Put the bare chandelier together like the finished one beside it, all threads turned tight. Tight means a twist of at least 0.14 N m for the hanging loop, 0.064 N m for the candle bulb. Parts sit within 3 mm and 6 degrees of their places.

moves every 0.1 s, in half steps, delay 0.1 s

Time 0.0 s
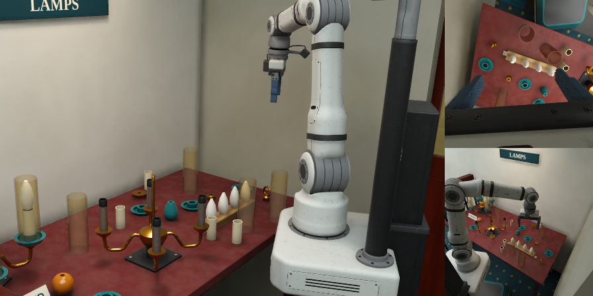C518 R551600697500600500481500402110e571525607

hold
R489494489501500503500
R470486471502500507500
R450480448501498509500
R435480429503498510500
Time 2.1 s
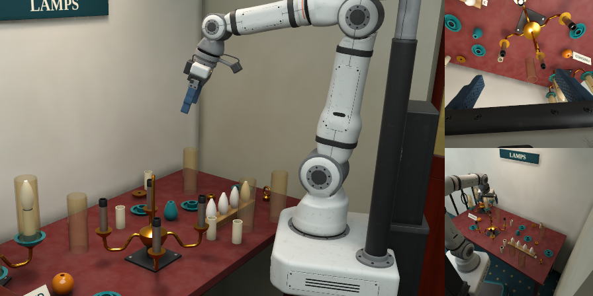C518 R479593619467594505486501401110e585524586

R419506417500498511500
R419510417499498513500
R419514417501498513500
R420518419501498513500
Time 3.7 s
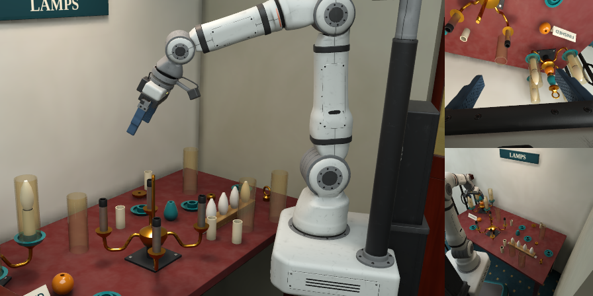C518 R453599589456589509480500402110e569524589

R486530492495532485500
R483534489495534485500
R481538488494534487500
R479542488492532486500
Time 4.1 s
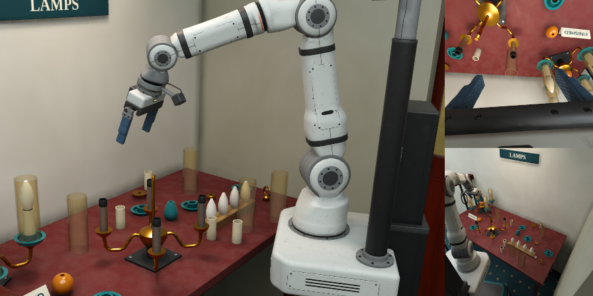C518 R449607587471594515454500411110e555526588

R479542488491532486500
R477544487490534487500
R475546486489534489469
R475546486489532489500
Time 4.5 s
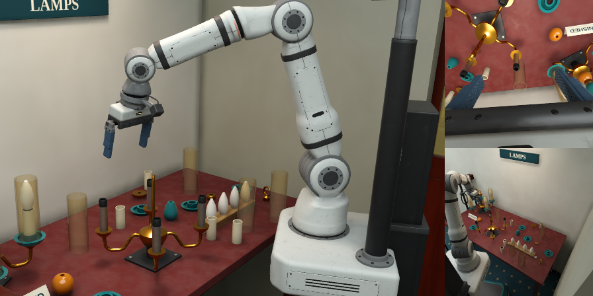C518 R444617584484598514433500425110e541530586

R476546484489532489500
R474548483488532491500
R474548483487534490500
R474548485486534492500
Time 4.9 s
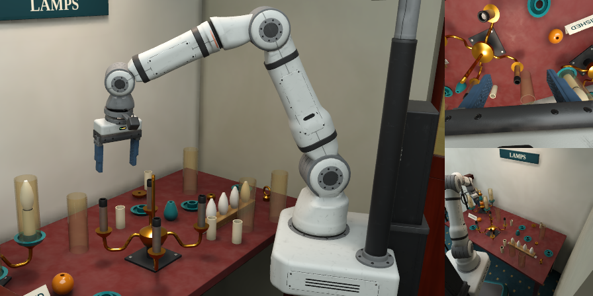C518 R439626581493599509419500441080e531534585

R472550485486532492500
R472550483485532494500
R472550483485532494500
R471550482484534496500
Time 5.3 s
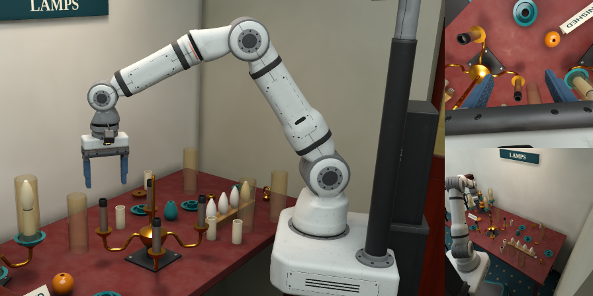C518 R433636578500600499407500463079e519540585

R471552482484534496500
R471552482486532499500
R471552482486532499500
R471550482485532500500
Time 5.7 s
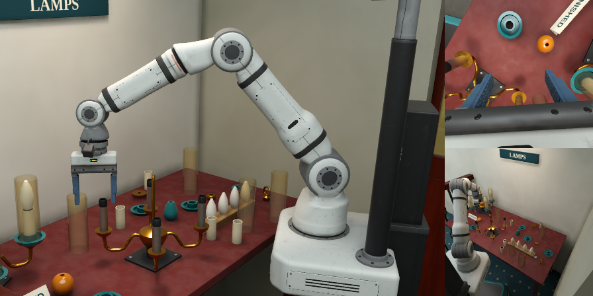C518 R426649573501599487400500490079e508549586

R468552483485532500500
R468552483484534502500
R468552483484534502500
R470552484484532502500
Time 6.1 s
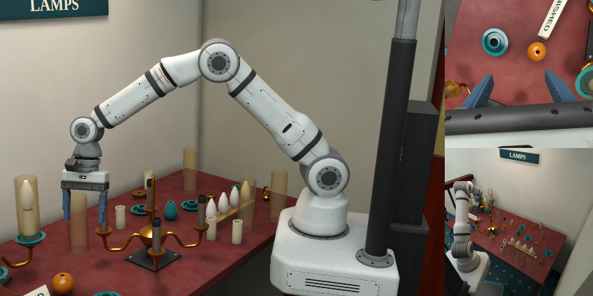C518 R419660569496597475401500515079e501556587

R470552484483532504500
R469554486485532505500
R471554486487532506500
R469554486486532508500
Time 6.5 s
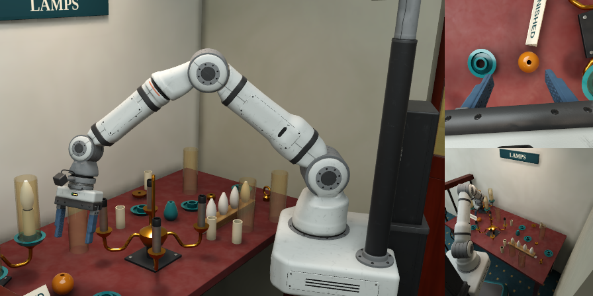C518 R412672566487593467407500538079e495562588

R471554486486532509500
R474552490486532509500
R478550491488530508500
R483544493491524507500
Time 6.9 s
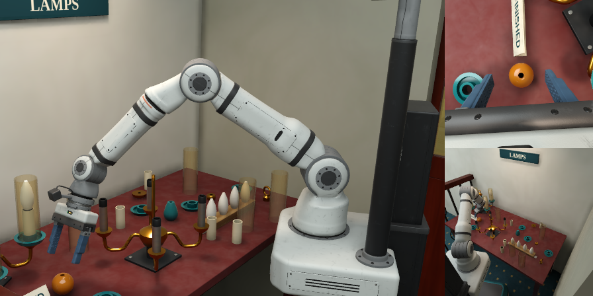C518 R407682564474589462417500556079e492567588

R489532496493518506500
R496518499497510503500
hold
hold
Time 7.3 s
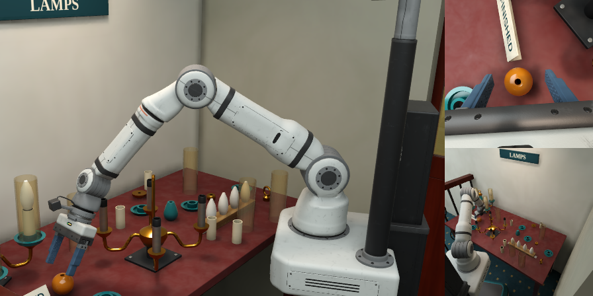C518 R405688563467587462424500565079e489571588

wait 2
R503514499
R505532498
R505544498
R505544498
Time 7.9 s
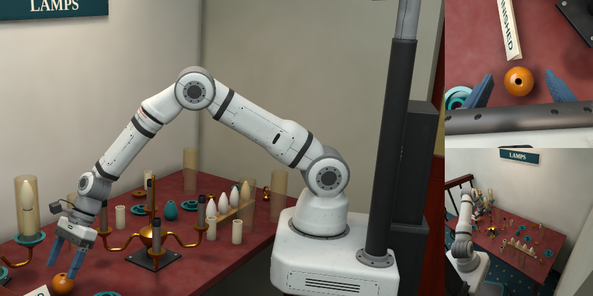C518 R406693563468587462424500565079e487574587

R503536499
R500528500
R500514500
hold
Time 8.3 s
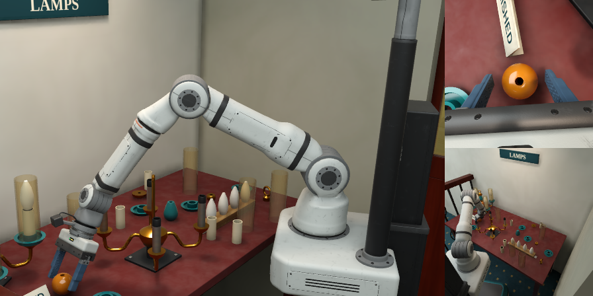C518 R406700563468587462424500565079e485578587

hold
R500500500500500500472
hold
hold
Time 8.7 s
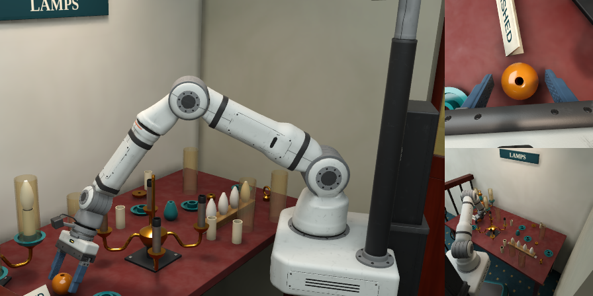C518 R406700563468587462424500565079e485578587

hold
hold
hold
hold
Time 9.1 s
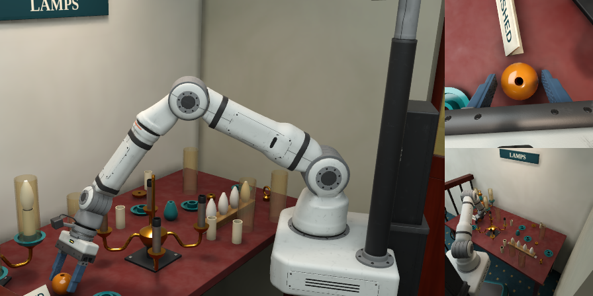C518 R406700563468587462424500565064e485578587

hold
hold
hold
R502498501500500500494
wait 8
R500496500
hold
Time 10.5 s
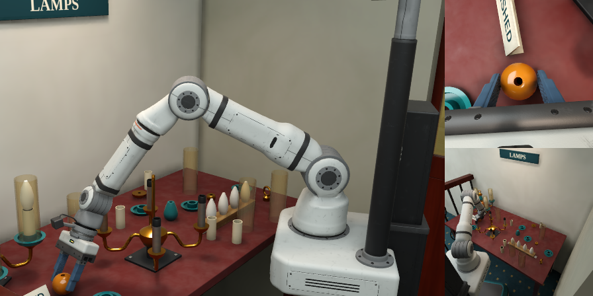C518 R406700563468587462424500565055e485578587

hold
hold
R504476501
R509450506
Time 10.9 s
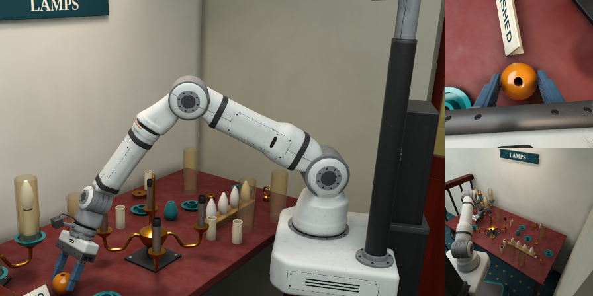C518 R406700563468587462424500565055e485578587

R522426515
R535412527
R545408533
R550412537
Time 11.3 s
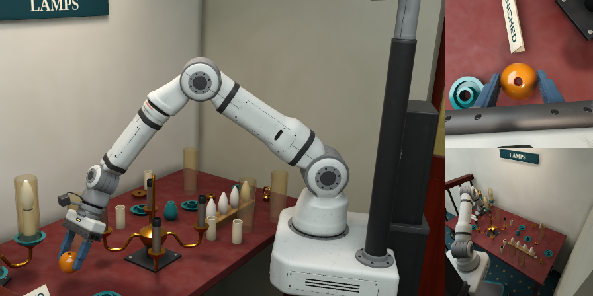C518 R413681568467587462424500565055e495562590

R552416538
R554418538
R556418539
R555418541
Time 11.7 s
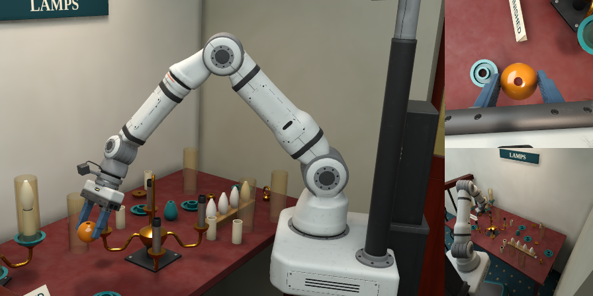C518 R423666575467587462424500565055e506551593

R557420542
R559422542
R559422542
R559422542
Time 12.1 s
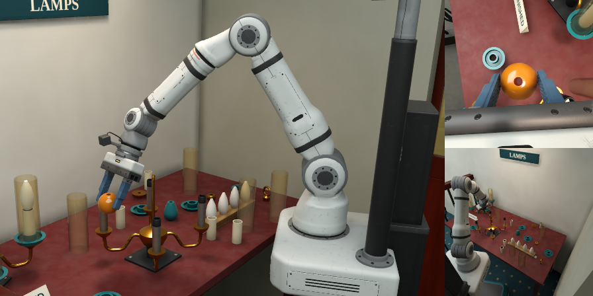C518 R436647585467587462424500565055e526536597

R560424543
R560424545
R560428545
R560434543
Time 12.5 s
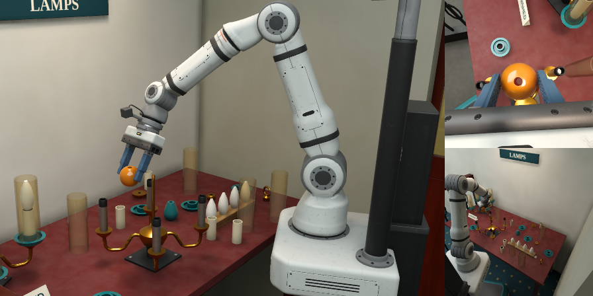C518 R447633593467587462424500565055e539530598

R550452537
R537472527
R518490515
R505496504
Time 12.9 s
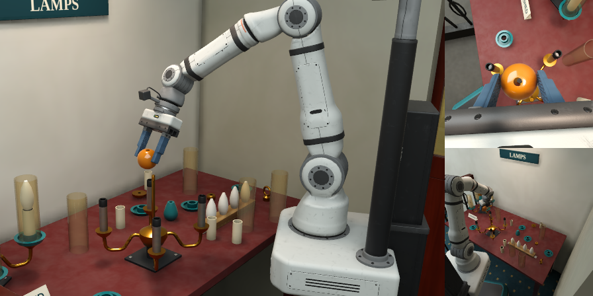C518 R457624600467587462424500565055e552526597

hold
hold
hold
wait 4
R505502521
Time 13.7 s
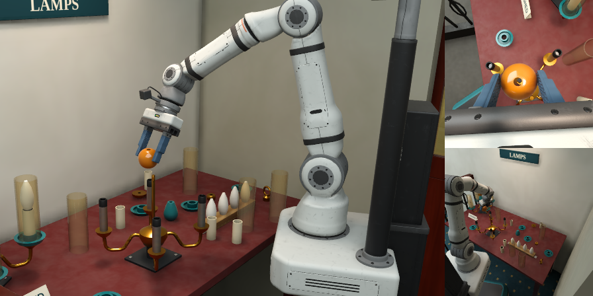C518 R457624600468587462424500565055e552526597

R510508540498500499500
R511520547497500497500
R509530542
R507534526499500497500
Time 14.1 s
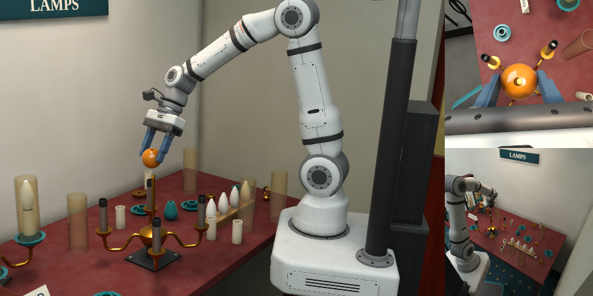C518 R458628608469587461424502565055e550527600

R506532513
R502528505
R500524500
R500514500
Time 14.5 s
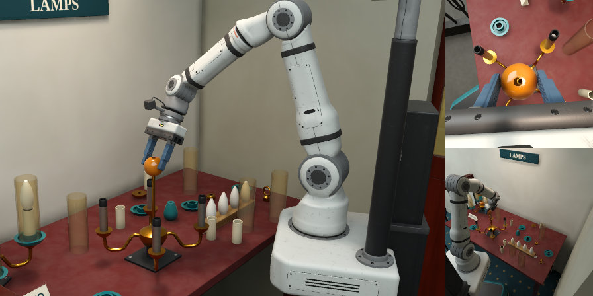C518 R459634611469587461424503565055e546529603

hold
hold
hold
R500518500
R500538500
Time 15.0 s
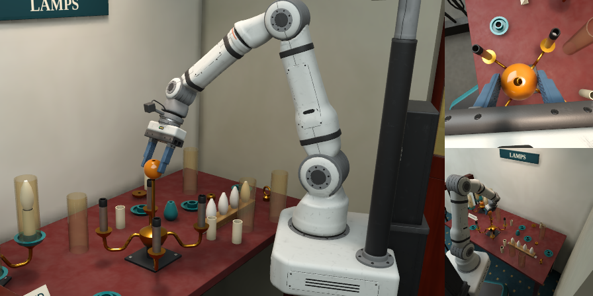C518 R459636611469587461424503565055e545529603

R500554500
R500558500
R503558499
R503558499
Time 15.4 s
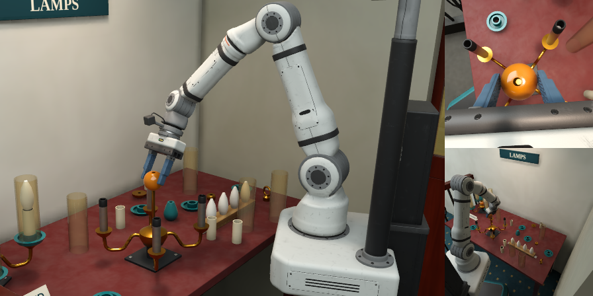C518 R459646611470587461424503565055e539532606

R503560499
R503560499
R503560499
R503558499
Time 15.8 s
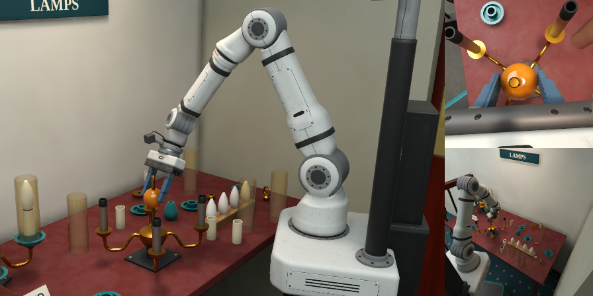C518 R459659611469587461424503565055e530536610

R503556499
R503550499
R503538499
R503526499
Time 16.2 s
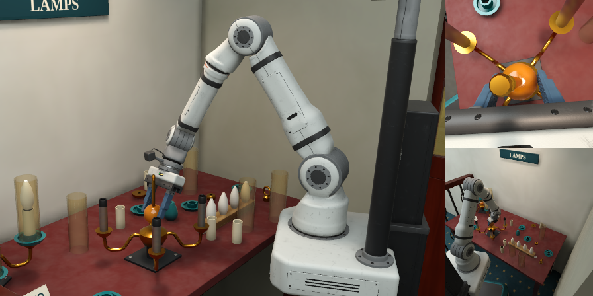C518 R459672611469587461424503565055e522542614

R503512499
hold
hold
R500498500
hold
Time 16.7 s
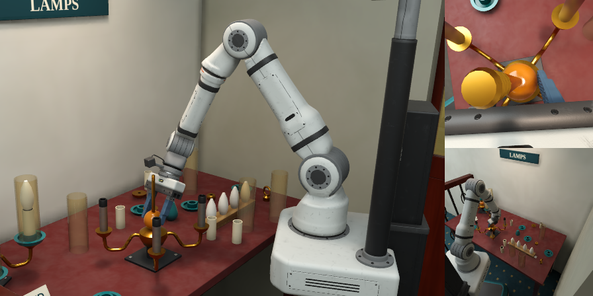C518 R459675611469587461424503565055e520544615

hold
hold
R500500500500500500514
hold
hold
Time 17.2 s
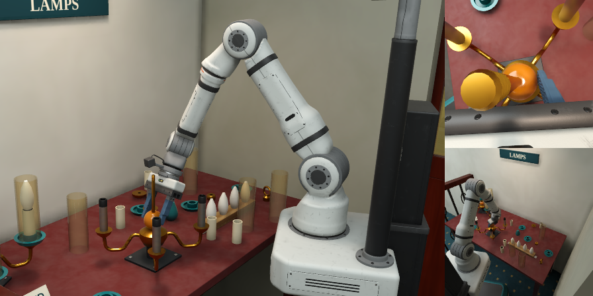C518 R459675611470587461424503565059e520544615

hold
R502498501
R508482507
R515460517
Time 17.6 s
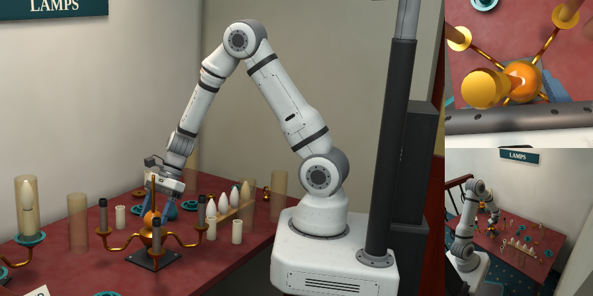C518 R459675611470587461424503565069e520544615

R521446528
R526444538500500500489
R530456559
R534472582
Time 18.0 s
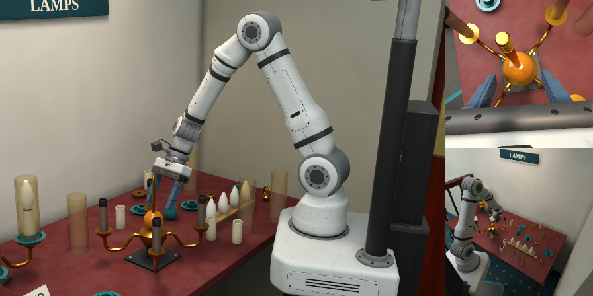C518 R465663620469587461424502565065e531537615

R537486598
R536496605
R536504605502500501500
R534508604
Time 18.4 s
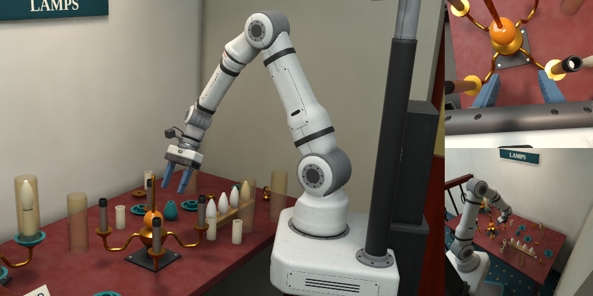C518 R472661639469587461424502565058e534538623

R535510602
R535514602
R534516604
R533520603501500503500
